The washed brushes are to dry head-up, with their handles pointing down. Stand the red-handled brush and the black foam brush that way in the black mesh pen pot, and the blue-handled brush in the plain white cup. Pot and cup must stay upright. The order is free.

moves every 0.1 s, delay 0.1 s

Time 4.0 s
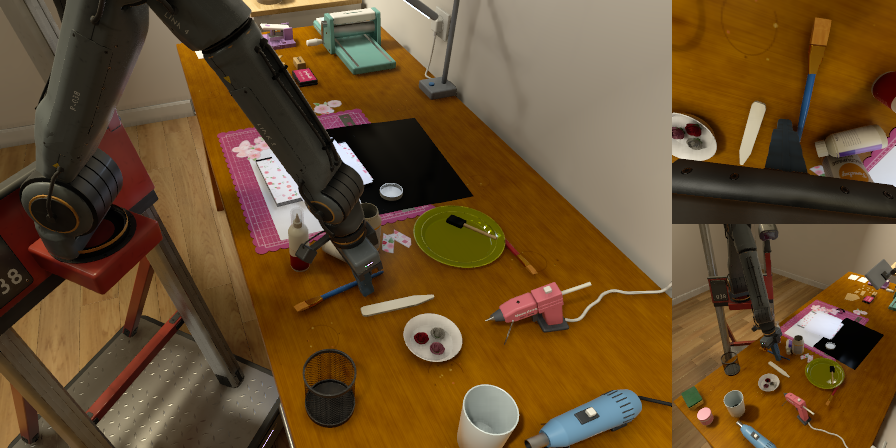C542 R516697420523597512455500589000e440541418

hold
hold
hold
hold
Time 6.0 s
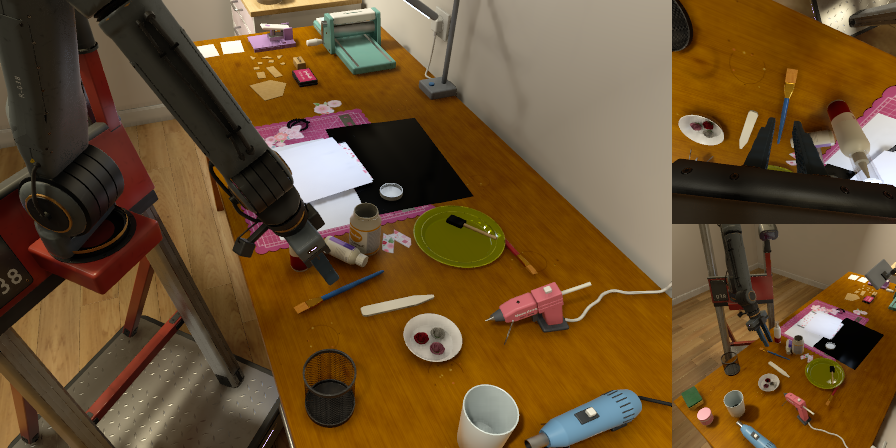C542 R497680417534592519449500586029e410530419

R499505498501500500500
R498511497503500501500
R499520499504501502500
R502527501504502503500
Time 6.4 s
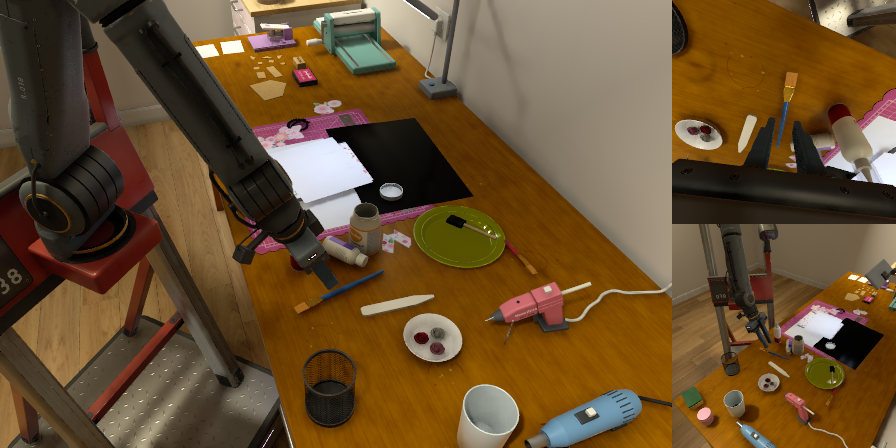C542 R496683416533592522450497586029e413531417

R503527502503501502500
R503522502502501501478
R502515502
R502510502
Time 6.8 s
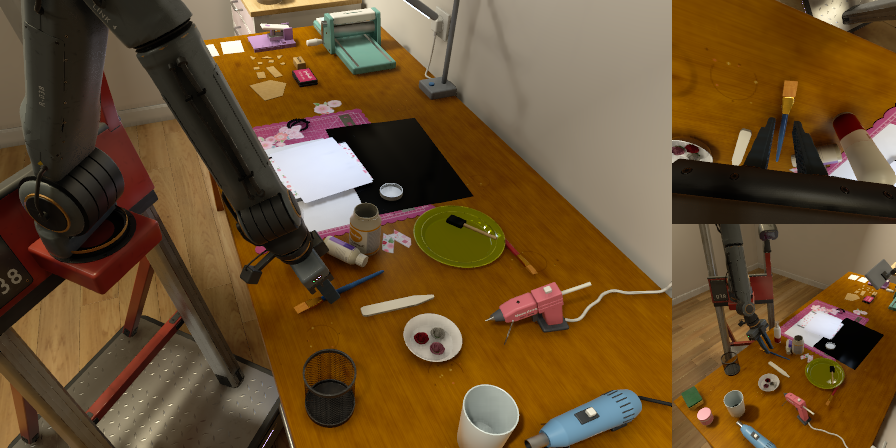C542 R497694417530592525451492587029e426535413

R501504501
hold
hold
hold
hold
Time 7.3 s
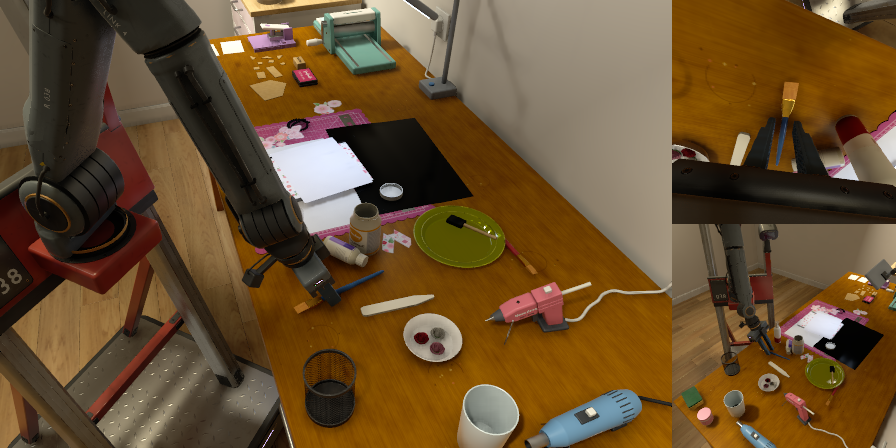C542 R497696417531592525451493587029e429536413

hold
R500500500500500500490
hold
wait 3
R500495500
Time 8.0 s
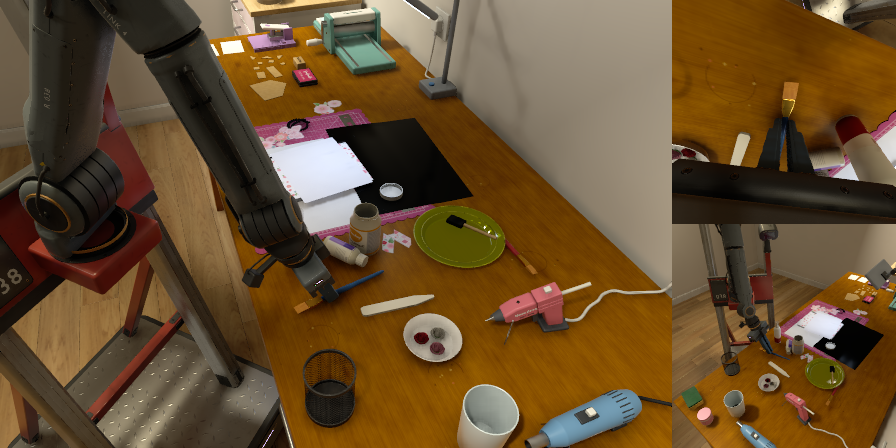C542 R497696417531592525451493587009e429536413

R500489500499499500500
R501482498499497500500
R502479496499495502500
R506478490498491504500
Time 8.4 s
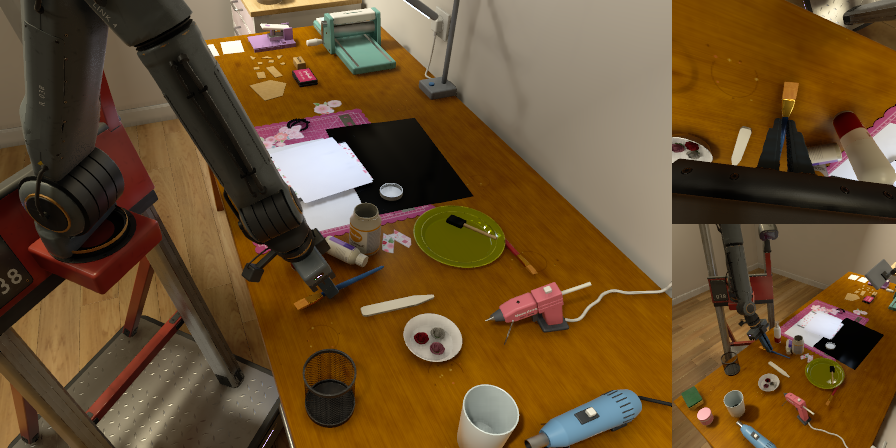C542 R498691417530592525450493586009e425535414

R511479483496488505500
R516478475494487507500
R519475470492486508500
R521473465490486509500
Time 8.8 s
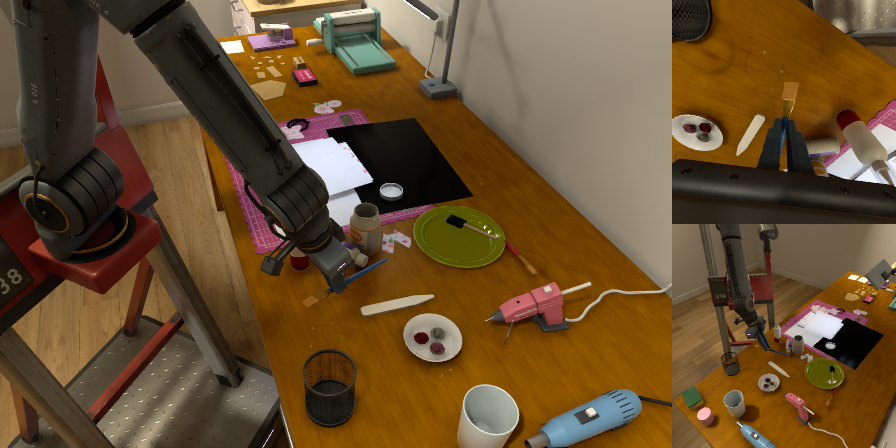C542 R502682410520595524437494578009e422534414

R523472462489487509500
R524472461488488509500
R524472462487489509500
R525472462486489509500
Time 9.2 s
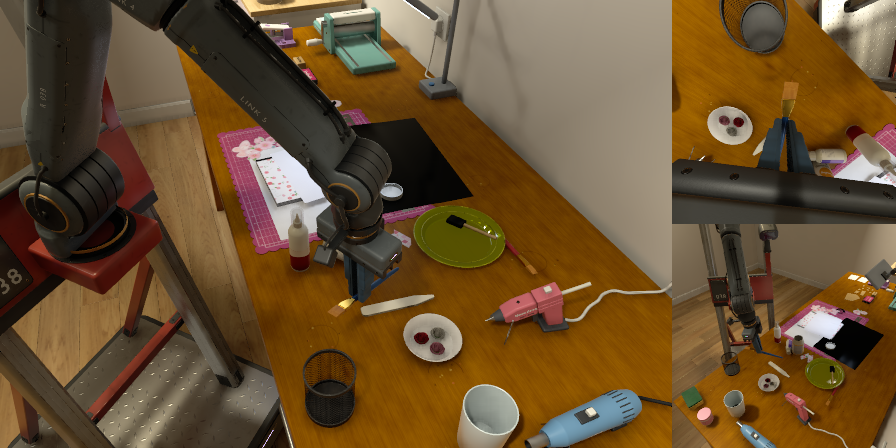C542 R512670395503599512424495565009e428536412

R525472461485490509500
R526472461485491509500
R526473462484491508500
R526474462484492508500
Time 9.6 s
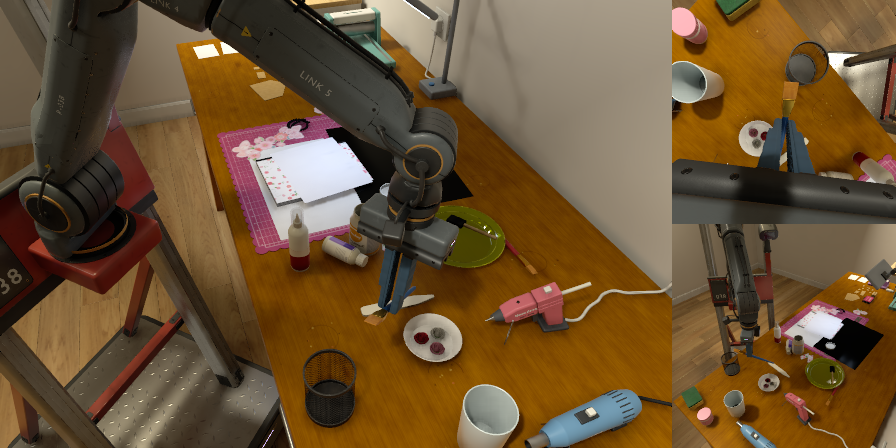C542 R523658378489599491416496553009e439541410

R526473461483492508500
R527475460483492507500
R528476461483492506500
R529480462483492506500
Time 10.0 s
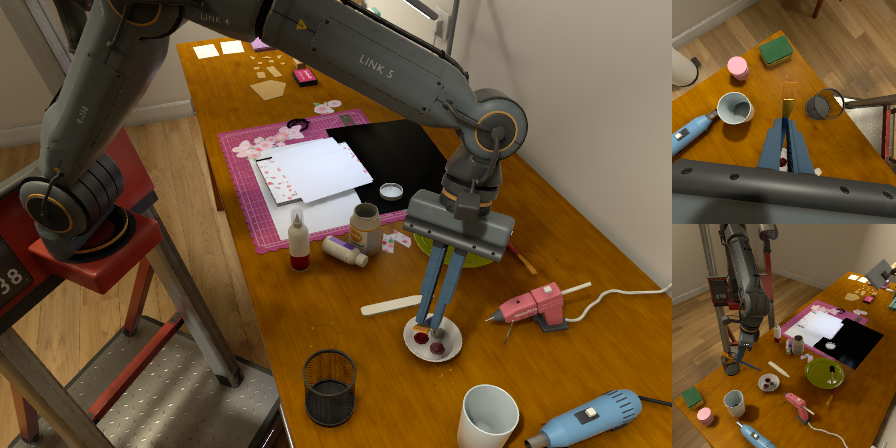C542 R534646361481592466410497544009e450548409

R530482462482492506500
R530487463483492505500
R529492466485492504500
R523497474488494502500
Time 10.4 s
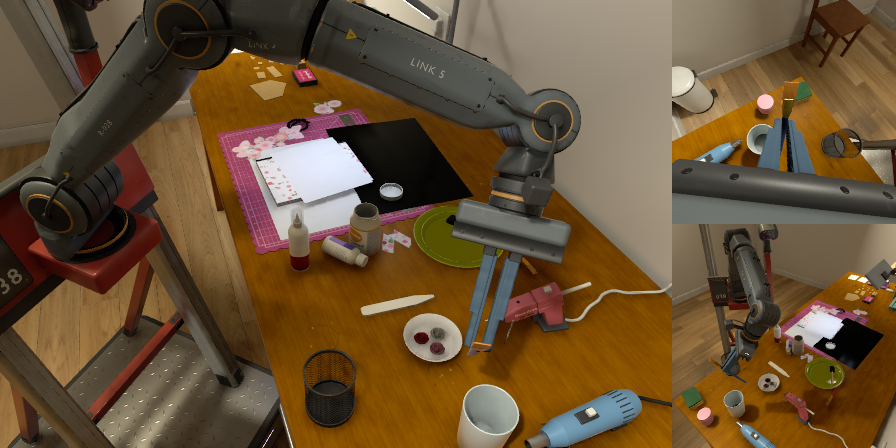C542 R547638345478579443406499534009e462557408

R515499483492496501500
R507500492496497500500
R503501497
hold
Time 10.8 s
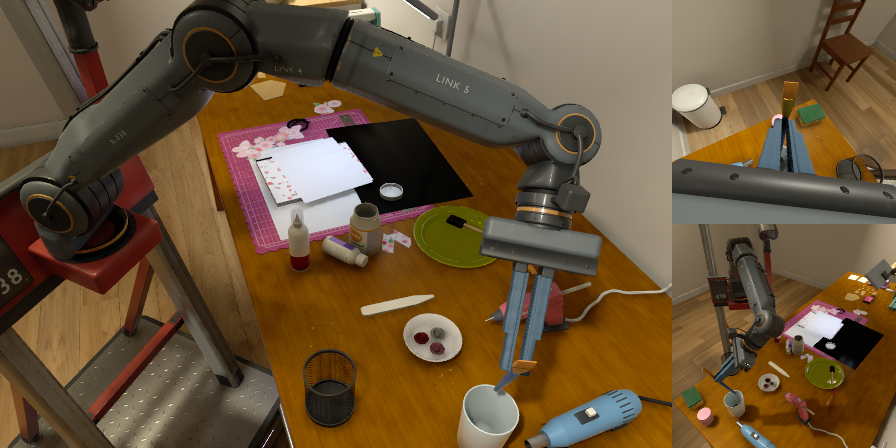C542 R554637337480571432404500528009e467563407

hold
R499507501
R500516500
R500527500
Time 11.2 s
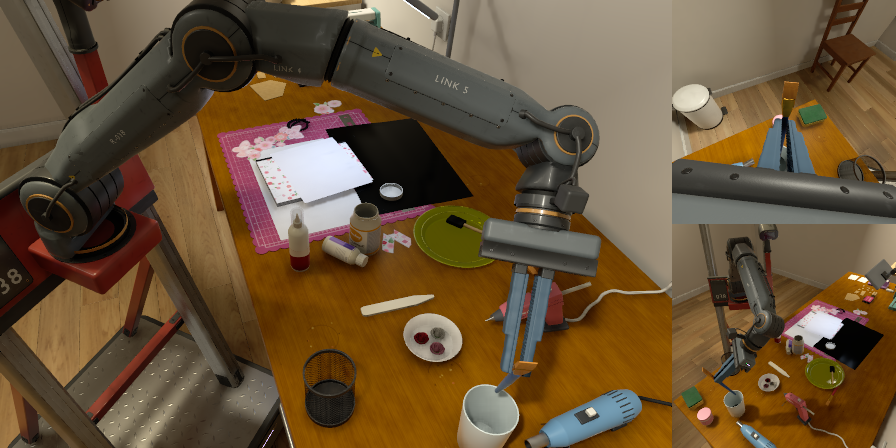C542 R554638337481571432404501527009e467563407

R500534500
R500538500
R500538500
R500535500
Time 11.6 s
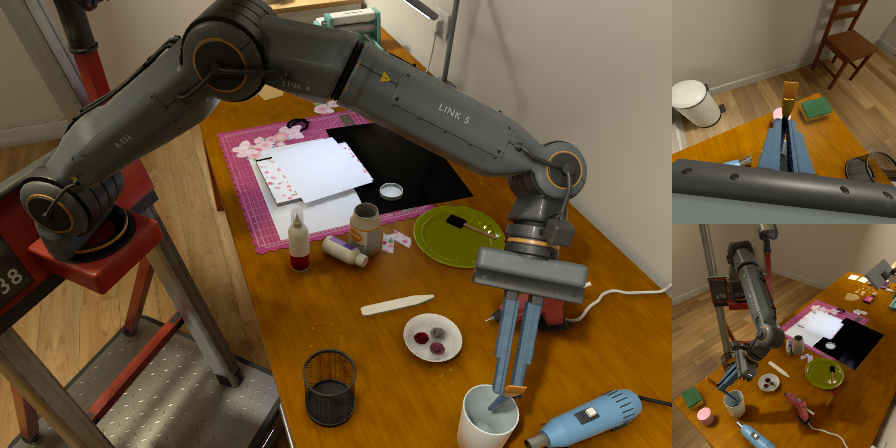C542 R554652337481571432404500528009e470566407

R500529500
R500522500
R500514500500500500515
R500507500
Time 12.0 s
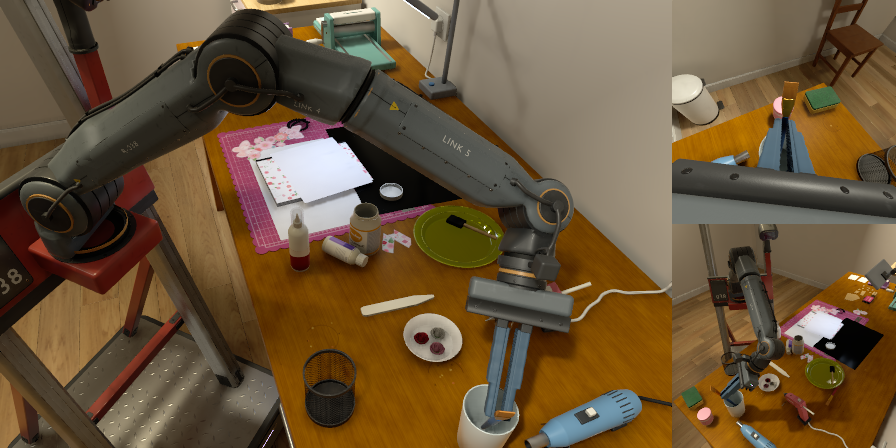C542 R554665337481571432404500528009e473571406

hold
hold
hold
hold
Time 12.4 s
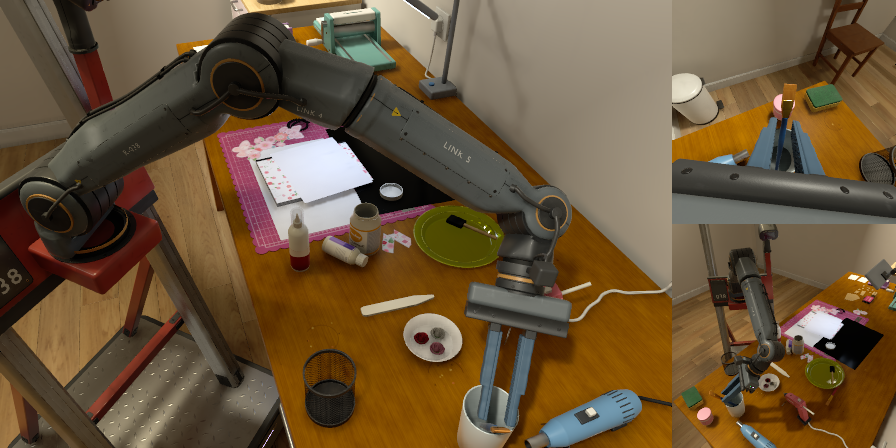C542 R554667337481571432404500528024e474572406

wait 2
R501495505
R503489512
R506482524500498500500
R507481535499496500505
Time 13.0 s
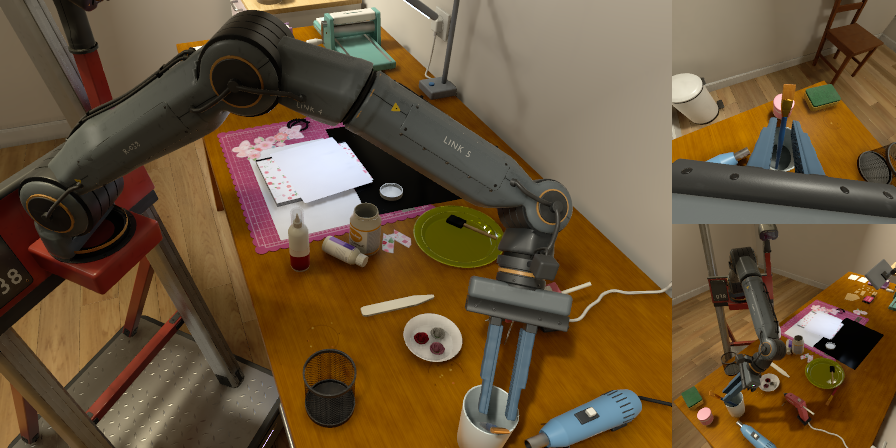C542 R554664339481571432404500528024e473571407

R507488544498493501500
R507499550498490501500
R507505553498487500500
R507506554497485500500
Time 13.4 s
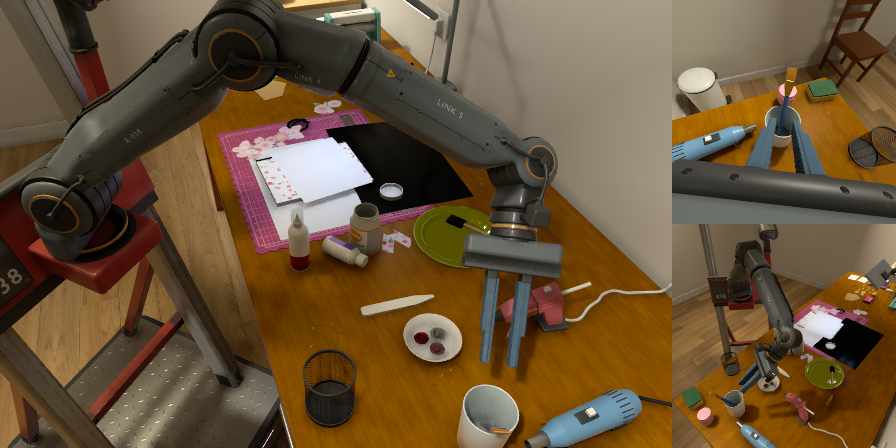C542 R558660357487569429402500518029e471566416

R509508553497484501500
R510508552497483500500
R510508553497483499500
R509508554496482499500
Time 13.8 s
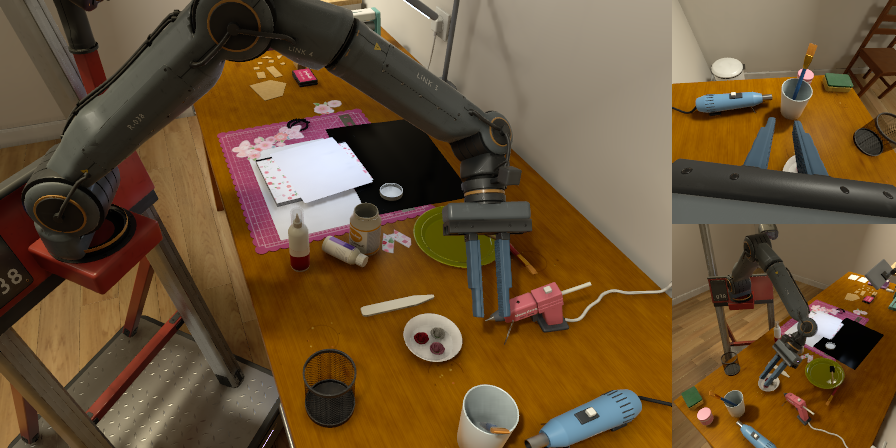C542 R561663380505565425400500494029e467562428

R509510553496482500500
R508509553497483500500
R507509555498483499500
R506509556498484498500
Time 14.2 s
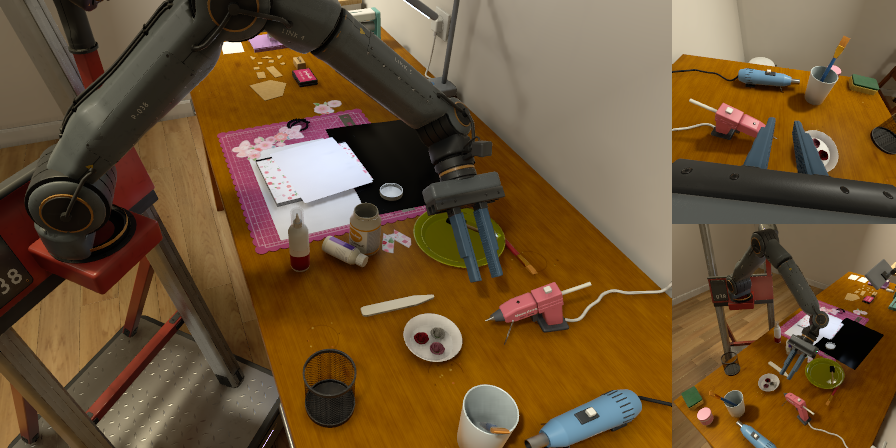C542 R565666400523561424404500471029e464560439

R506509555498485498500
R506509556498484499500
R505508555498485499500
R505509556498486499500
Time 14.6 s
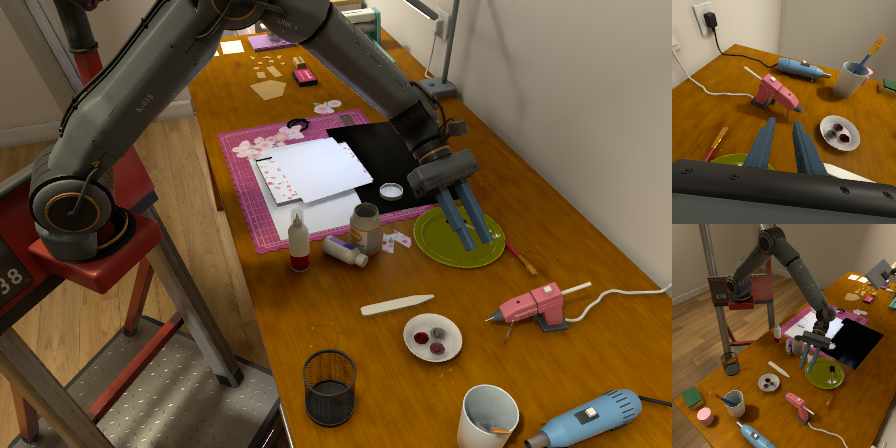C542 R568670427543558431415500447029e461560449

R505510555498486498500
R505510555499486498500
R505510553499487499500
R505510548499488499500
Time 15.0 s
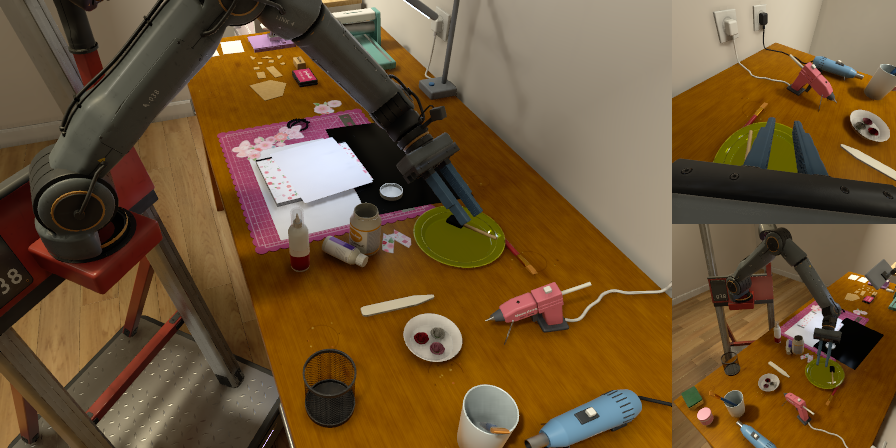C542 R570675451558554440428500430029e460563459

R504509535500491499500
R503506521500494499500
R502504508500497500500
hold
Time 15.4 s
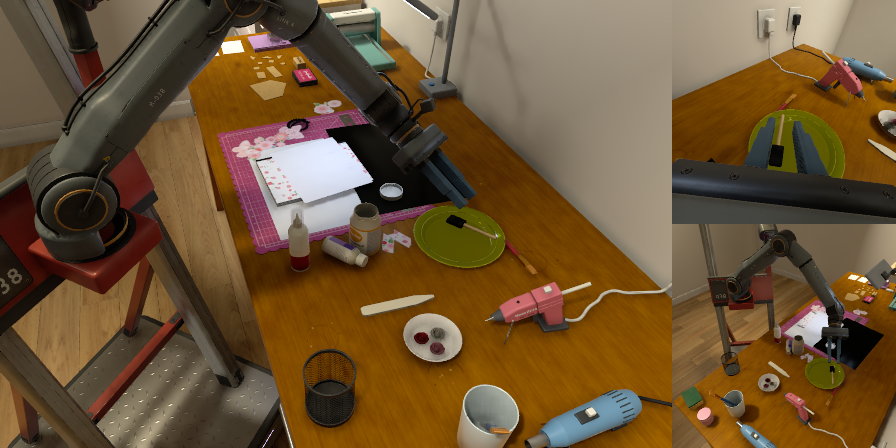C542 R571678467566553447438500422029e460566465

hold
hold
R501505498
R503511497500502500500
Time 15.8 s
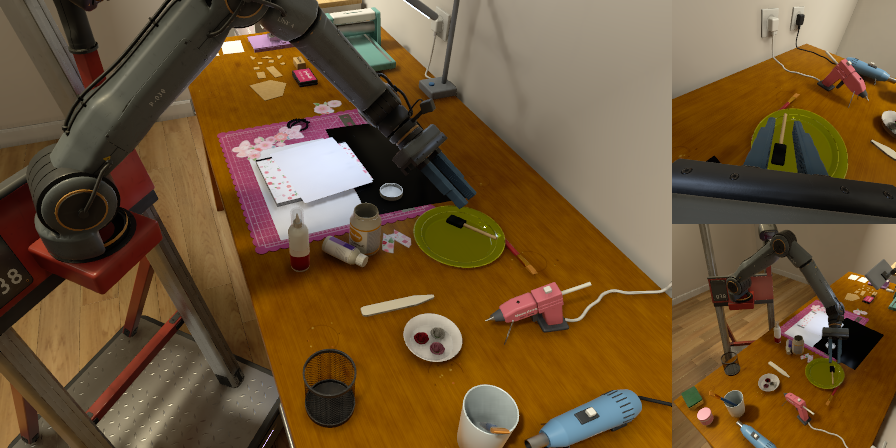C542 R572679468567553448439500421029e460566466

R506519494500504500500
R509524492500504500500
R509524491
R508519493500501499478
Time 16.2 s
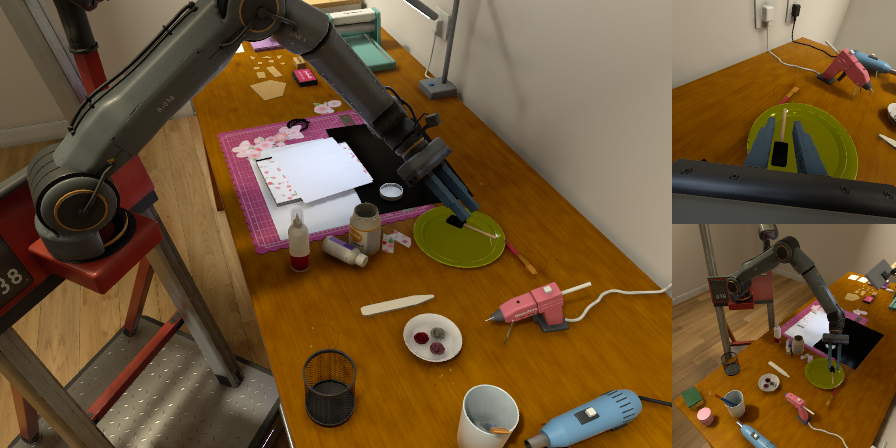C542 R575688465564553445435499424029e464572467

R505513495
R504509497
R502504498
hold
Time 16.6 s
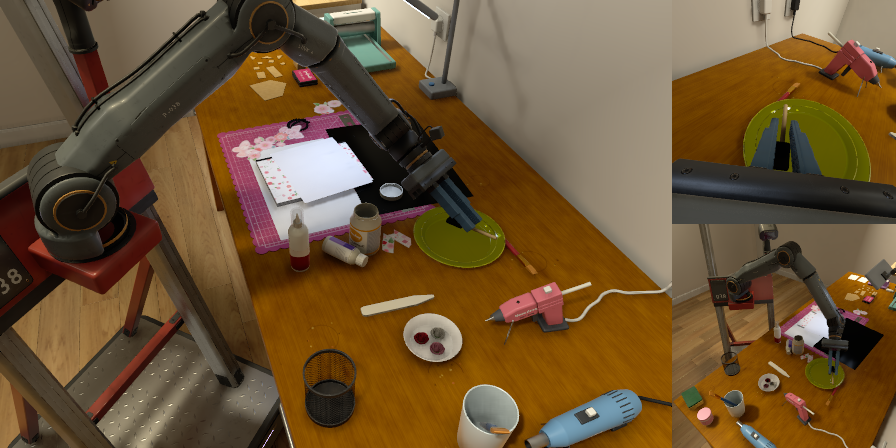C542 R577693463564553444435500424009e468577467

hold
hold
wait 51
R500493500
R499486498501500501500
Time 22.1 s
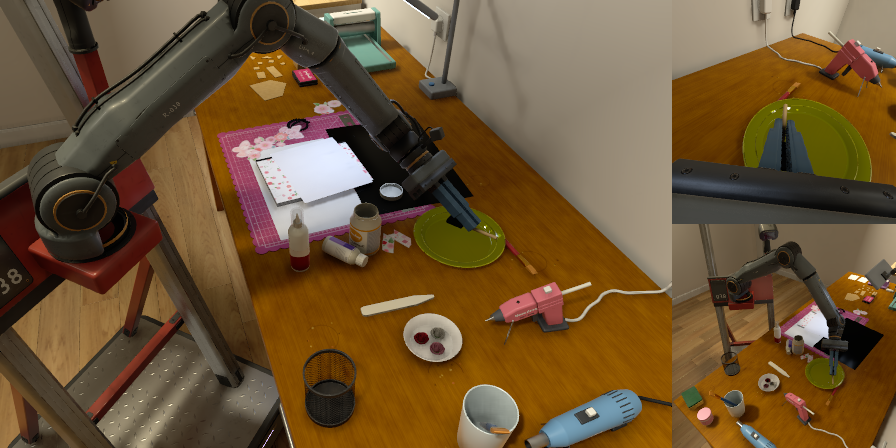C542 R577693463564553444435500424007e468577467

R493479490503501503500
R485476480505502505500
R477477469506503507500
R472482462507504509500
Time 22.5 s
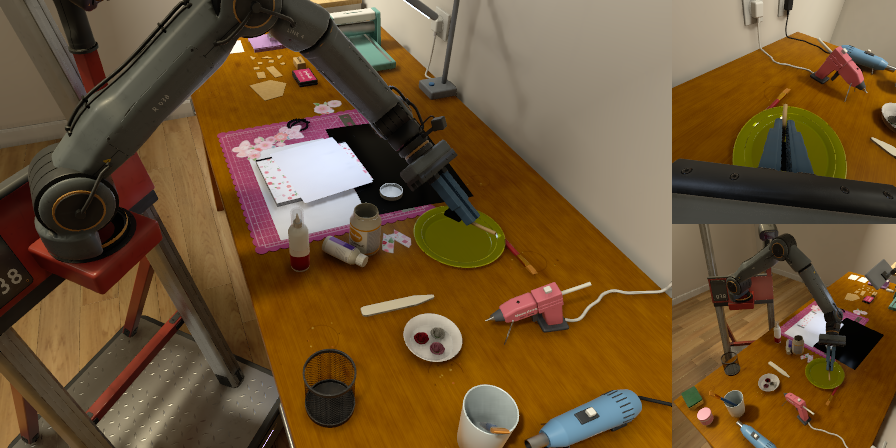C542 R573683457561558446433501425007e464569462

R470485459509505510500
R469485458510505510500
R469486459510505510500
R468486458510506511500
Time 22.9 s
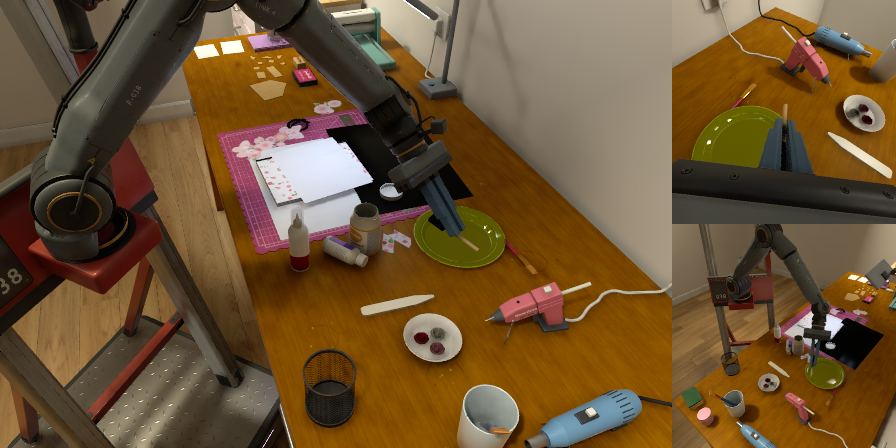C542 R560677440549573452429501430007e454554449

R468487459510506511500
R468487458511506511500
R468487460512506511500
R468487460512506511500
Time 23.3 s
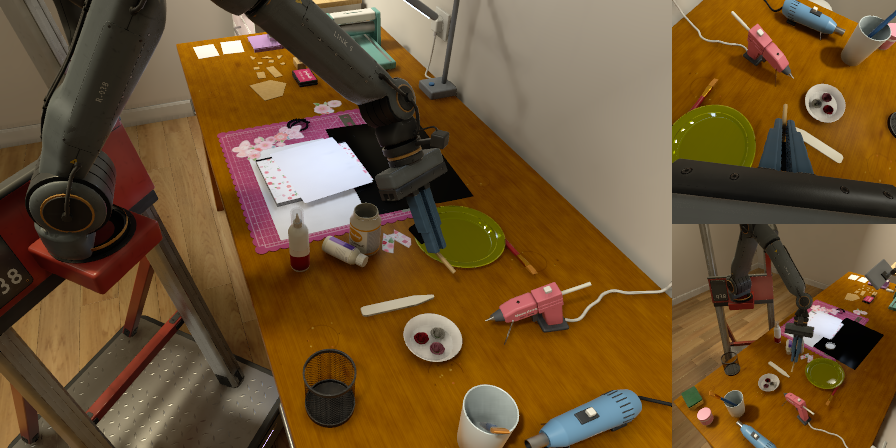C542 R548672424535584460424500435007e444544435

R467487460512506510500
R468488460513506510500
R467487460513506510500
R468487461513506510500
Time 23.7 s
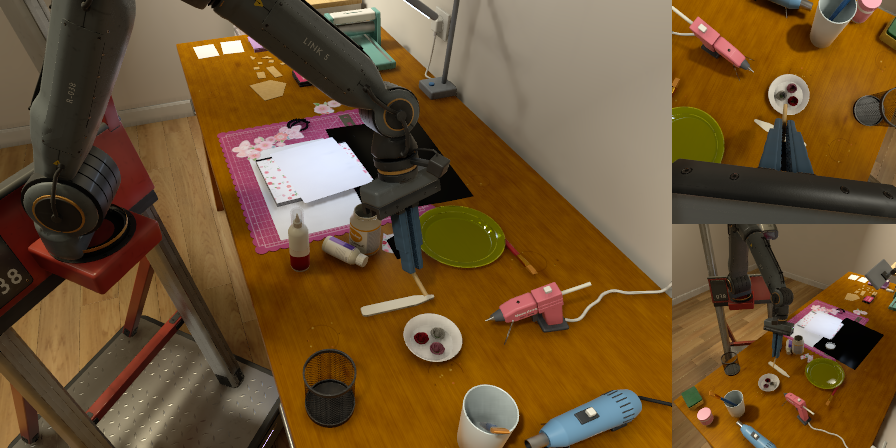C542 R532665405517596476418501443007e434538424

R468487461513506509500
R468488461513506509500
R469487462513506509500
R469487460513506508500
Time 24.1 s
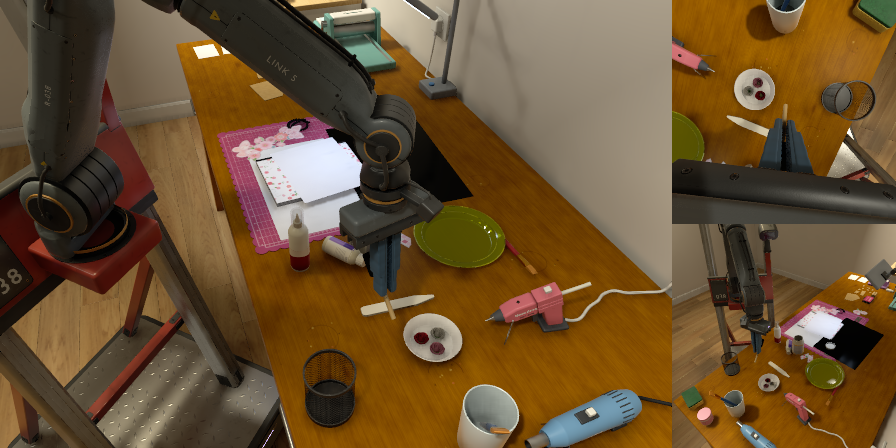C542 R519660388504600495413501451007e428536415

R469489460513505508500
R469490461513504507500
R471493462512504507500
R472495464510503506500
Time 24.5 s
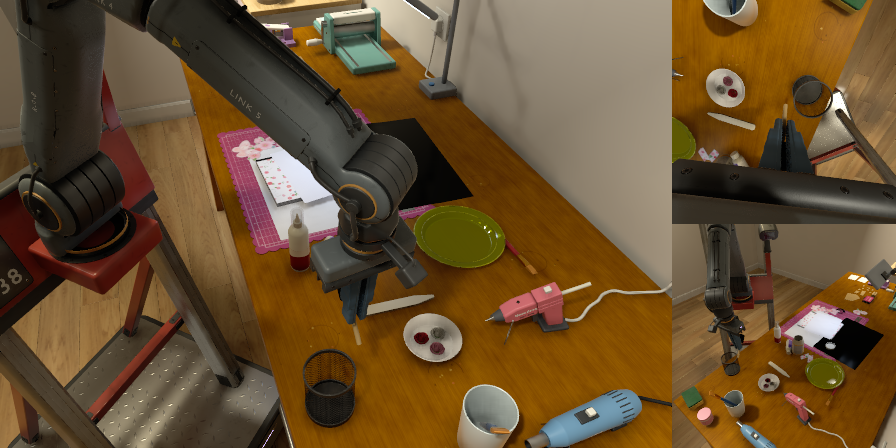C542 R505655371494599515410501457007e426536406

R480499473507502504500
R488500483503501502500
R495501493501500502500
R498500497
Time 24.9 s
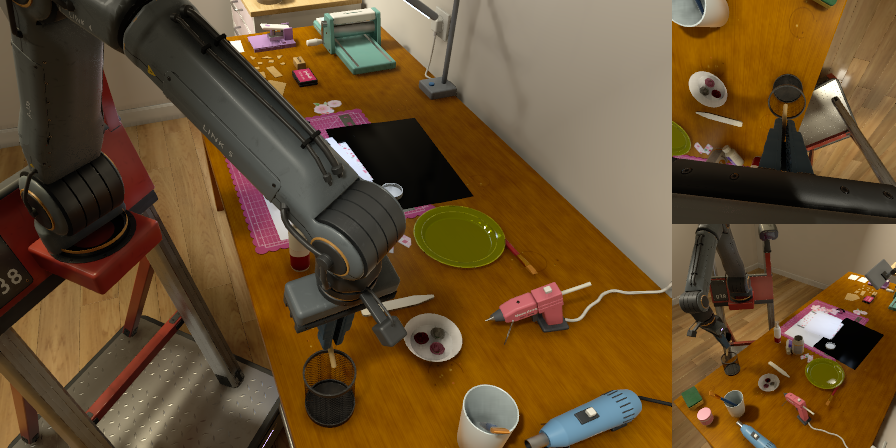C542 R498654361490596524408501460007e427538398

hold
R500500500
R500501501
R500505501
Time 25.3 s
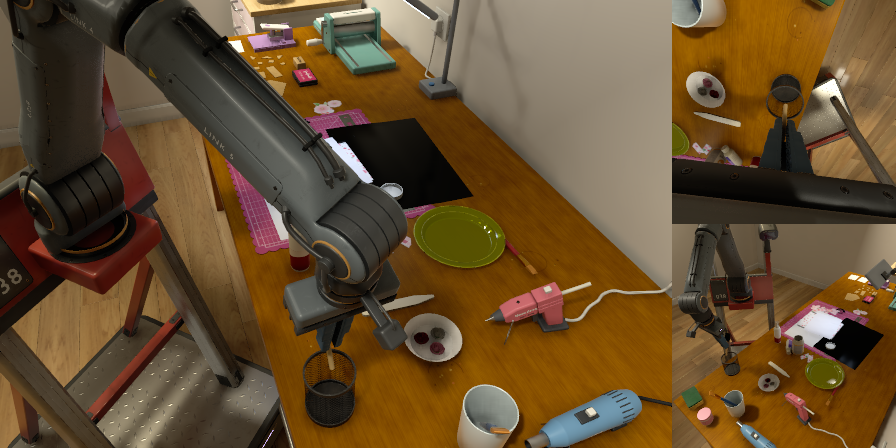C542 R498654361489596524409500459007e428539398

R500511502
R500520501
R500526501
R500530500
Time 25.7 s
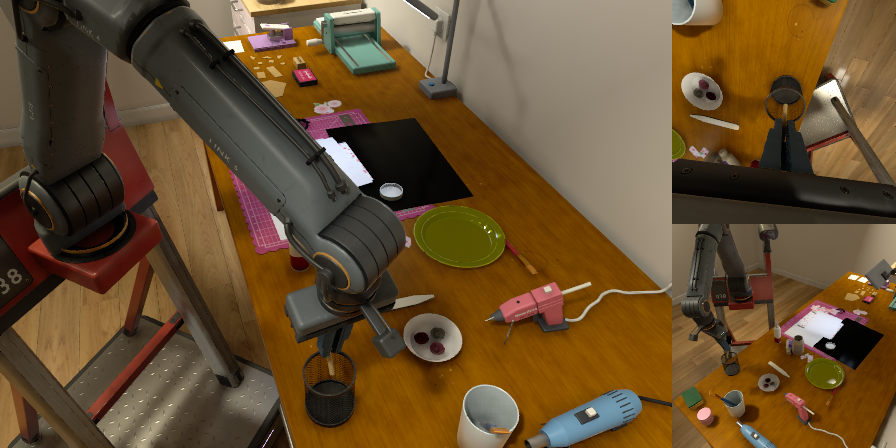C542 R498659361489596524409500459007e429540397

R500528500
R500530500
R500528500
R500526500
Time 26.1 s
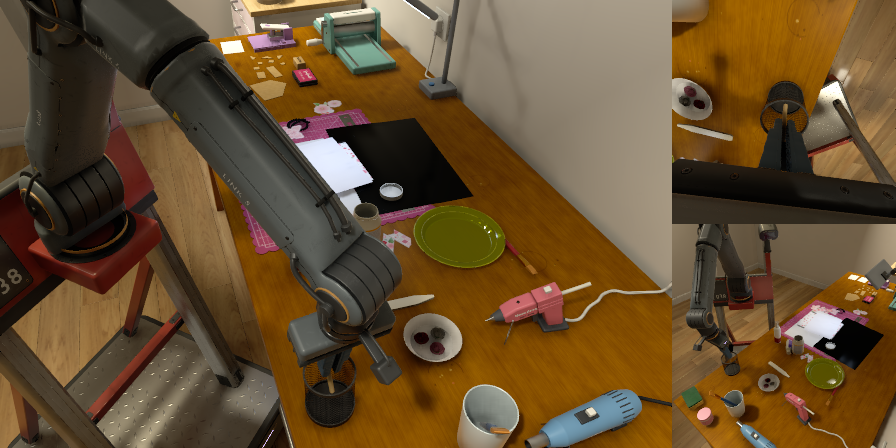C542 R498673361489596524409500459007e434543393

R500522500
R500517500
R500512500500500499507
hold
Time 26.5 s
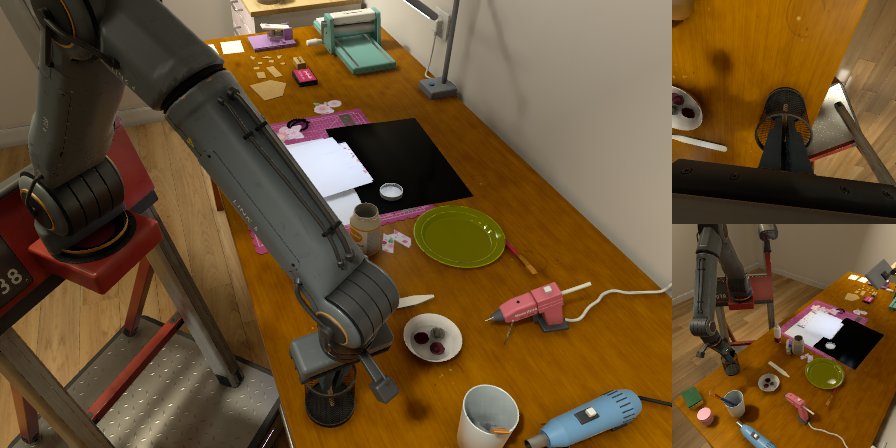C542 R498681361489596524409500459007e438546391

R500502500
hold
hold
hold
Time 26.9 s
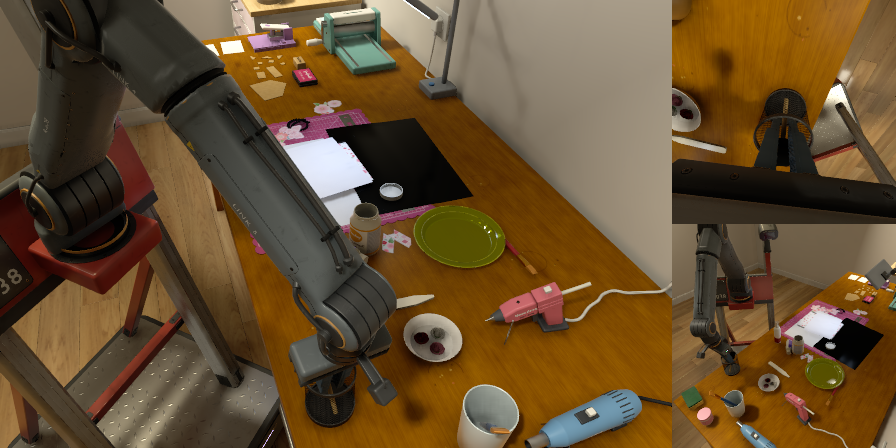C542 R498683361490596524409500459014e439546390

hold
R501492498
R502483496
R504470493
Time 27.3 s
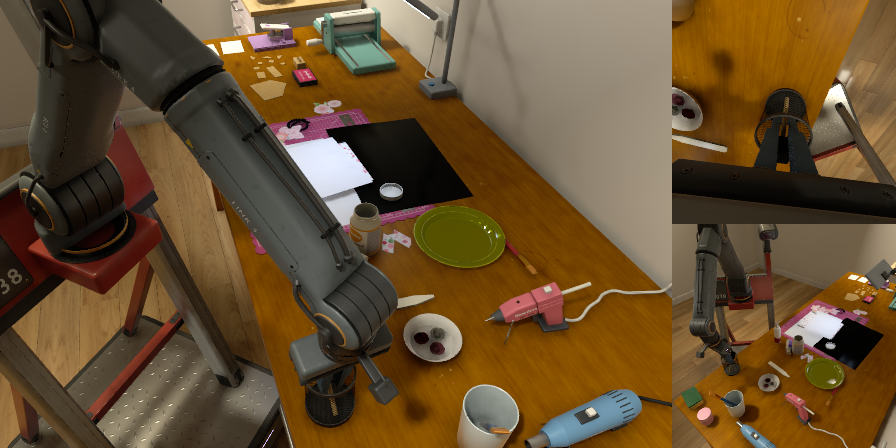C542 R498681361490596524409500459014e438546390

R509461494500500500515
R522468509
R536483526
R542492534
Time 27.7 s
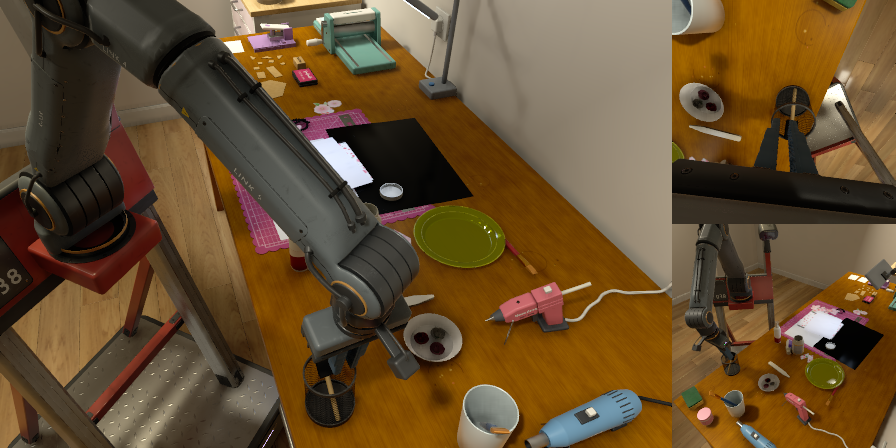C542 R505668362490597524409500459014e435543393

R543495535499499500500
R543497536
R544498537
R544500536
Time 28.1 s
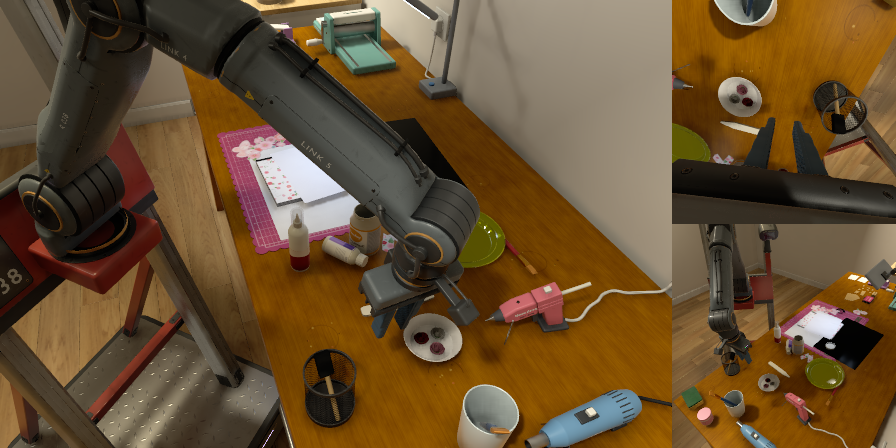C542 R523666377489597523409499459029e444547399

R543501536500501499500
R543502536499501499500
R542503536
R542505537499500498500
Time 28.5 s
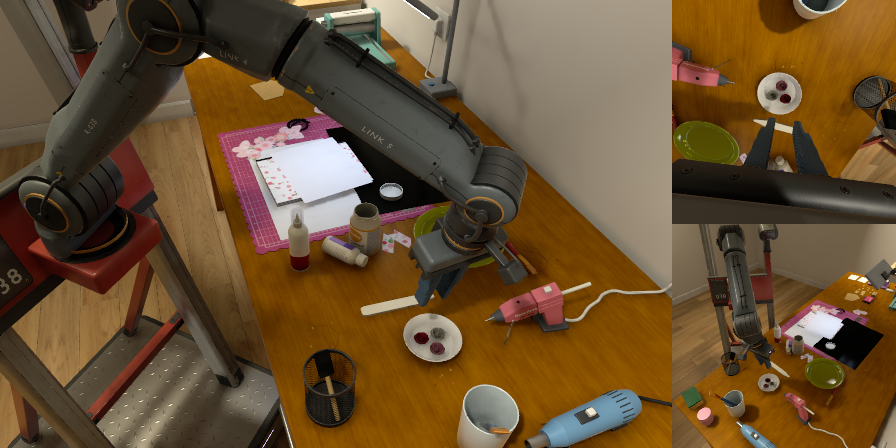C542 R542666393489597522409499459029e455553404

R542507537498501498500
R541508537498501498500
R541509537498500498500
R539509537497500498500
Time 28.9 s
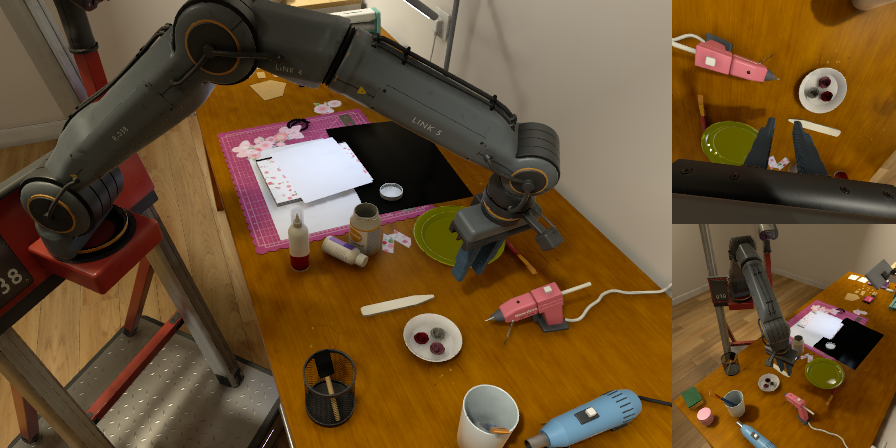C542 R560669409491598519408499460029e467562410

R539511538497501498500
R538511538496501497500
R538510538496500497500
R539511539495500497500
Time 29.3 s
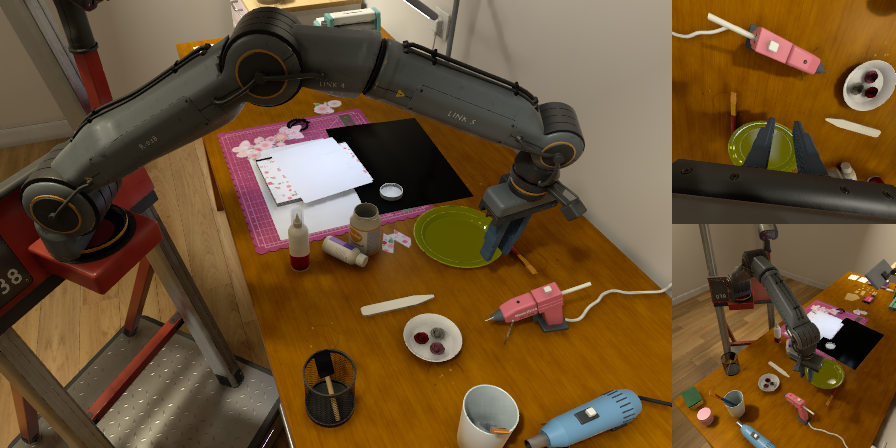C542 R576673425494599513408499460029e477574419

R538512537495500497500
R536512536494500496500
R531511530494500496500
R522509522495500497500
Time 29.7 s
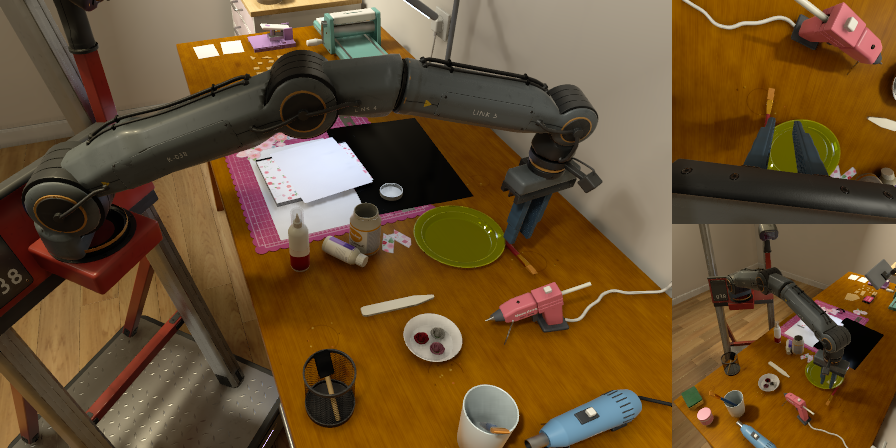C542 R592678441497600505408500460029e488594429

R512508512496501498500
R505503504
R502501501
R501500500
